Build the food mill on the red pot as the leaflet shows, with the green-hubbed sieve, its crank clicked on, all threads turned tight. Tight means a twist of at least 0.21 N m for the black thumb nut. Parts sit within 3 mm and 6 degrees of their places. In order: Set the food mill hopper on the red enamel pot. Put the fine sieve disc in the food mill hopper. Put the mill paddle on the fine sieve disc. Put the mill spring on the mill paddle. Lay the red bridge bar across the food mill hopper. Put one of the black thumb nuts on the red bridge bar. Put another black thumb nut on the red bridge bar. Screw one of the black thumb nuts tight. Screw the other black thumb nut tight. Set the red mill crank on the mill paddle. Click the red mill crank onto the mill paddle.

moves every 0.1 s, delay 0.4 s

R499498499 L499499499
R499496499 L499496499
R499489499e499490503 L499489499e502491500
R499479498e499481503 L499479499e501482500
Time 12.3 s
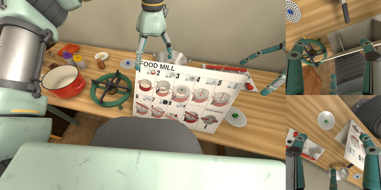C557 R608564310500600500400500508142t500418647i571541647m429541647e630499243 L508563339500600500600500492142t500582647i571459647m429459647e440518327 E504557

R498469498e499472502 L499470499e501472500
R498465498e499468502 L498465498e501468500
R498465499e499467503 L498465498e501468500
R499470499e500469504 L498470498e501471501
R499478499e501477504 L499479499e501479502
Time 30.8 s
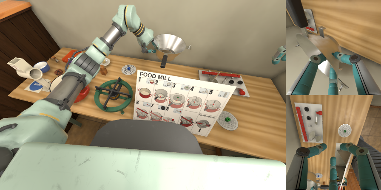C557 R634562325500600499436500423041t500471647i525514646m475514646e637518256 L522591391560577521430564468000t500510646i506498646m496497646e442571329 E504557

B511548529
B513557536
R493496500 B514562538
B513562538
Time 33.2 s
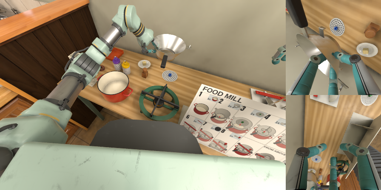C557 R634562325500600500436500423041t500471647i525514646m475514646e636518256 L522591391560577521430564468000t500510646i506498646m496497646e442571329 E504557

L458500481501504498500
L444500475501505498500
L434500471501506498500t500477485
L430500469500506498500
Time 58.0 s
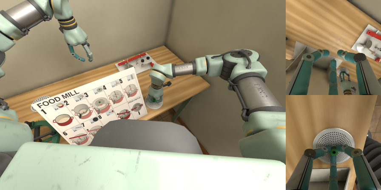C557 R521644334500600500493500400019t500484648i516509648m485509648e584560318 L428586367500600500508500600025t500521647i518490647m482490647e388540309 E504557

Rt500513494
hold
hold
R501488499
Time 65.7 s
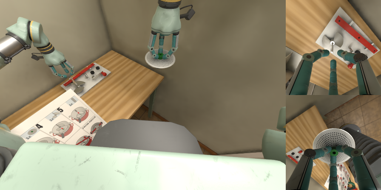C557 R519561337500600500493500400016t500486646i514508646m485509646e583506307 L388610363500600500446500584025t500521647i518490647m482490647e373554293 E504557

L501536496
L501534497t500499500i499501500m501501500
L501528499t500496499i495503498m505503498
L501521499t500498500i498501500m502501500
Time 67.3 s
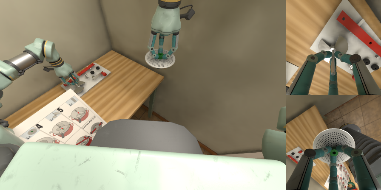C557 R519561337500600500493500400016t500486646i514508646m485509646e583506307 L388629362500600500446500584006t500510647i510494647m490494647e373562292 E504557

Lt500489493i486508490m515508490
Lt500489494i486507491m514508491
Li487507492
Lt500490495
hold
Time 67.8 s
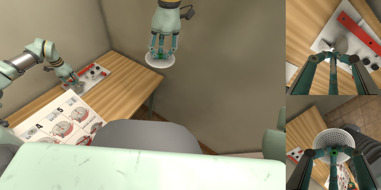C557 R519561337500600500493500400016t500486646i514508646m485509646e583506307 L388629361500600500446500584003t500509646i508495646m492495646e373562292 E504557

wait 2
L501486498
L503473498
L512456495
L522445493
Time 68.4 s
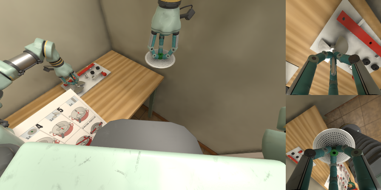C557 R519561337500600500493500400016t500486646i514508646m485509646e583506307 L388629362500600500446500584003t500509646i508495646m492495646e373562292 E504557

L532437490
L537434488
L540433487
L540434487
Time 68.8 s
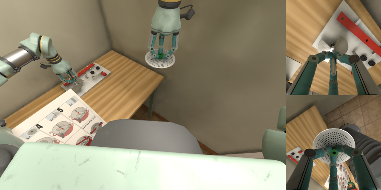C557 R519561337500600500493500400016t500486646i514508646m485509646e584506307 L391619361500600500446500584003t500509646i508496646m492495646e372558292 E504557

L540434487
L540434487
L541433487
L541433487
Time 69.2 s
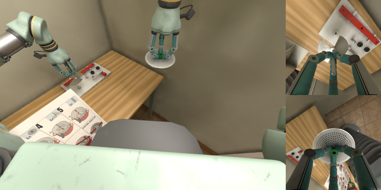C557 R519561337500600500493500400016t500486646i514508646m485509646e583506307 L402600358500600501446499584003t500509646i508496646m492495646e373550293 E504557

L541433487
L541434487
Ri482492490m518490489 L540435487e523457514
L538438488e525452511
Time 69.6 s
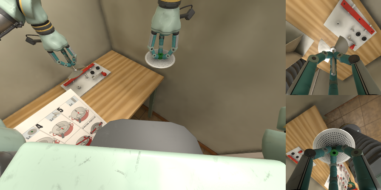C557 R519561337500600500493500400016t500486646i514508646m485509646e583506307 L414580354500600501446499584003t500509646i508496646m492495646e376540297 E504557

L532447489e522457507
L526458491e519464504
L516473494e513478503
L509485496
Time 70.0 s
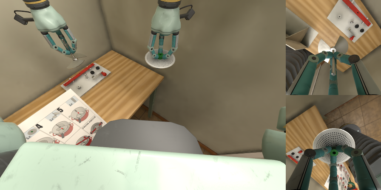C557 R519561337500600500493500400016t500486646i514509646m485509646e583506307 L426560350500600501446499584003t500509646i508496646m492495646e382527301 E504557

hold
hold
hold
hold
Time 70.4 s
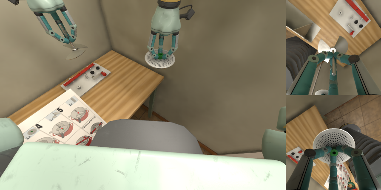C557 R519561337500600500493500400016t500486646i514509646m485509646e583506308 L432550348500600500446500584003t500509646i508496646m492495646e386518302 E504557

hold
hold
L502498498
hold
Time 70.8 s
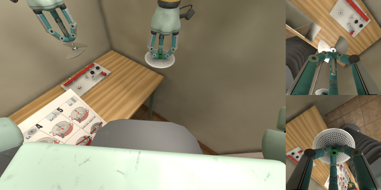C557 R519561337500600500493500400016t500486646i514509646m485509646e583506307 L432550348500600500446500584003t500509646i508496646m492495646e387518301 E504557

hold
B496500502
B485499507
B469498514
B454498520
B444497524
B440497526
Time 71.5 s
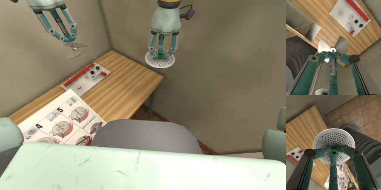C557 R519561337500600500493500400016t500486646i514509646m485509646e583506306 L432550348500600500446500584003t500509646i508496646m492495646e386518299 E504557

B443497525
L504501505 B453498521
B467498514
B484499507
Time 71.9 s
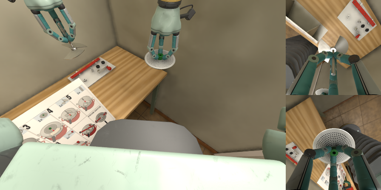C557 R519560335500600500493500400016t500486646i514509646m485509646e583505303 L432549346500600500446500584003t500509646i508496646m492495646e385518295 E504557

B496502506
B499507512
B496514523
B492522534
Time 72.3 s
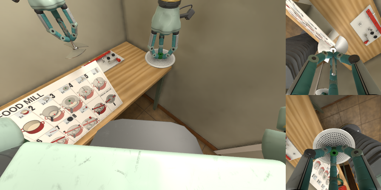C556 R520560339500600500493500400016t500486646i514509646m485509646e583507311 L433549350500600501446499584003t500509646i508496646m492495646e388518305 E504557

B489528544
B486534553
B483539561
B482543569
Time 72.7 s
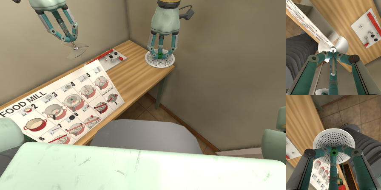C557 R519562337499600499493499400016t500486646i514509646m485509646e578506306 L432550348499600499446500584003t500509646i508496646m492495646e382518297 E504557

B480546575
B479548580
B478551583
Rt499511495i483491491 B477552585
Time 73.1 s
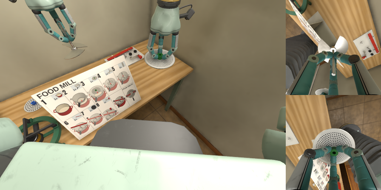C557 R519561337500600500493500400016t500486646i514509646m485509646e578506309 L432549348500600500446500584003t500509646i508496646m492495646e382518298 E504557

B477553586
B477553585
B478551583
B479549579
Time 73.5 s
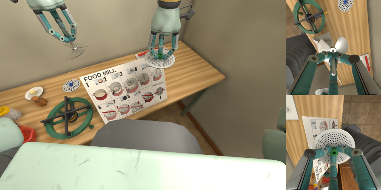C557 R519561337500600500493500400016t500486646i514509646m485509646e577506308 L432550348500600500446500584003t500509646i508496646m492495646e381518296 E504557

B480545574
B482542568
B484537560
Lt500489494i488506493 B487532552
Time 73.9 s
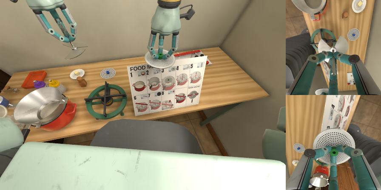C557 R519561337500600500493500400016t500485646i515508647m486508646e580506308 L433550348500600500446500584003t500509646i508496646m492495646e383518297 E504557

B490526543
B493521533
B495514522
B497507511
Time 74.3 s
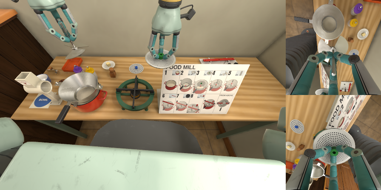C557 R520561337500600500493500400016t500485646i515508647m486508646e582506308 L433550348500600500446500584003t500509646i508496646m492495646e385518300 E504557

B503506506
B512514509
B522527517
B530538524
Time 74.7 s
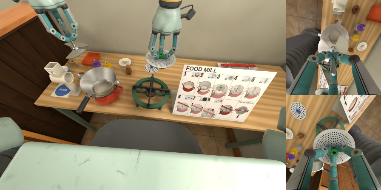C557 R520561337500600500493500400016t500485646i515508647m486508646e585506308 L433550348500600500446500584003t500509646i508495646m492495646e389518302 E504557

B535544528
B536545529
B532540526
B523529519
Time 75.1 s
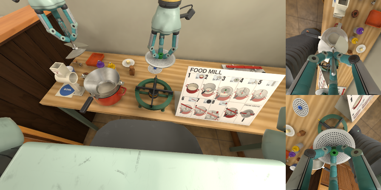C556 R518561338499600500493500400016t500485646i515508647m486508646e576506313 L432549349499600501446499584003t500509646i508495646m492495646e380518305 E504557

B512515510
hold
hold
hold
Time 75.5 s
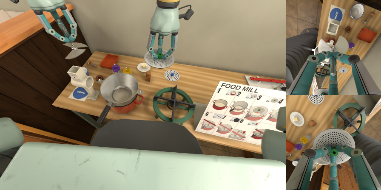C557 R520561337501600499493499400016t500485647i515508647m486508646e585506306 L433551348501600499446501584003t500509646i508495646m492495646e388518299 E504557

hold
hold
hold
hold
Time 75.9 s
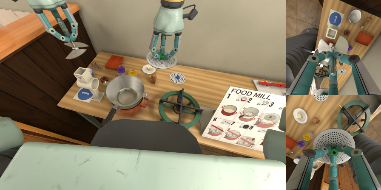C557 R520560336499600500493500400016t500485647i515508647m486508646e584506308 L434549347499600501446499584003t500509646i508495646m492495646e387517302 E504557

hold
hold
hold
hold
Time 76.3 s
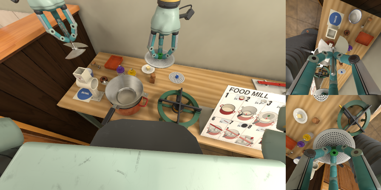C557 R519561337500600499493500400016t500485647i515508647m486508646e583506307 L432550348500600500446500584003t500509646i508495646m492495646e388518301 E504557

hold
hold
R499500499
R492505497
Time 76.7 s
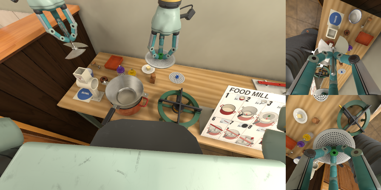C557 R519561337500600500493500400016t500485647i515508647m486508646e583506308 L432549348500600500446500584003t500509646i508495646m492495646e386518302 E504557

R482512496
R467522495
R454530495500499500500
R445535494
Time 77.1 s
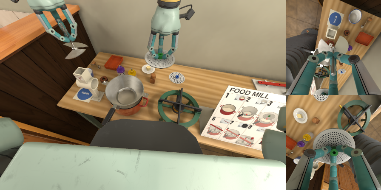C557 R519561337500600500493500400016t500485647i515508647m486508646e583506308 L432550348500600500446500584003t500509646i508495646m492495646e387518301 E504557

R441539494
R442541493
R444544493501499501500
R449549493
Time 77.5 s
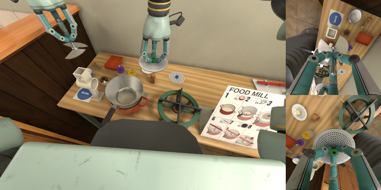C557 R509568337500600500493500400016t500485647i515508647m486508646e572511313 L432550348500600500446500584003t500509646i508495646m492495646e387518302 E504557

R455554494
R463560495500499500500
R471564496
R481567497
